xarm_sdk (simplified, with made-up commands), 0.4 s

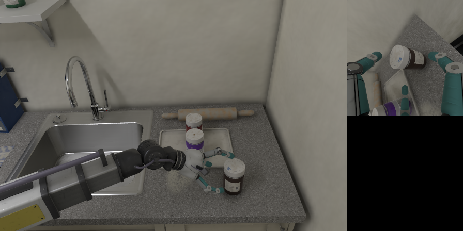R 367 -709 1024, 22 -81 -54, -13 52 -84, 111, tips 0 -63 146, 55 32 147, -55 31 146. Camera -250 -620 1717, 80 6 -60, 2 -100 -6
arm.set_servo_cartesian([366.9, -708.5, 1023.7, -122.6, 0.2, -165.2])
arm.set_gripper_position(665)
arm.move_thumb(0.0, -63.5, 146.5)
arm.move_index(55.0, 31.7, 146.6)
arm.move_middle(-55.3, 31.5, 146.5)

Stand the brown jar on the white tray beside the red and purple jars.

arm.set_servo_cartesian([370.2, -722.4, 1019.7, -123.5, 0.0, -165.3])
arm.set_gripper_position(664)
arm.move_thumb(0.0, -63.0, 146.7)
arm.move_index(54.7, 31.7, 146.6)
arm.move_middle(-55.1, 31.5, 146.5)
